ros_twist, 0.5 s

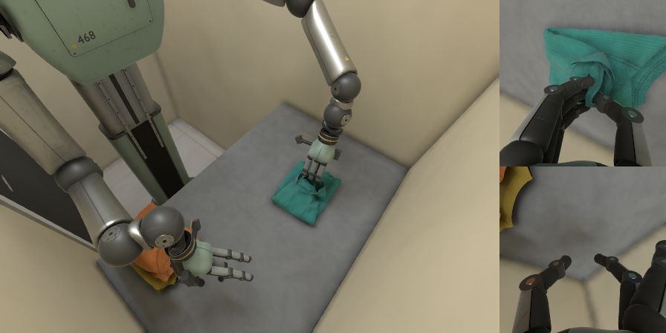R 562 -186 142, 34 0 -94, 60 77 22, 35, tips 0 -27 145, 23 103 129, 0 26 146, -23 102 129. L 571 268 89, 8 -36 -93, -11 92 -36, 0, tips 0 20 143, 23 7 143, 0 2 145, -23 7 143. Base. Camera 715 -191 785, -39 41 -82, 74 67 -2

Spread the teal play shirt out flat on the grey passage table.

right_twist: {linear: {x: 0.000, y: 0.001, z: 0.000}, angular: {x: 0.00, y: 0.00, z: 0.00}}
right_gripper: {position: 0.035}
right_thumb: {thumb_x: 0.000, thumb_y: 0.000, thumb_z: 0.000}
right_index: {index_x: 0.000, index_y: 0.000, index_z: 0.000}
right_middle: {middle_x: 0.000, middle_y: 0.000, middle_z: 0.000}
right_ring: {ring_x: 0.000, ring_y: 0.000, ring_z: 0.000}
left_twist: {linear: {x: -0.006, y: 0.044, z: -0.022}, angular: {x: -0.07, y: 0.00, z: 0.00}}
left_gripper: {position: 0.000}
left_thumb: {thumb_x: 0.000, thumb_y: 0.000, thumb_z: 0.000}
left_index: {index_x: 0.000, index_y: 0.000, index_z: 0.000}
left_middle: {middle_x: 0.000, middle_y: 0.000, middle_z: 0.000}
left_ring: {ring_x: 0.000, ring_y: 0.000, ring_z: 0.000}
cmd_vel: {linear: {x: 0.000, y: 0.000}, angular: {z: 0.000}}
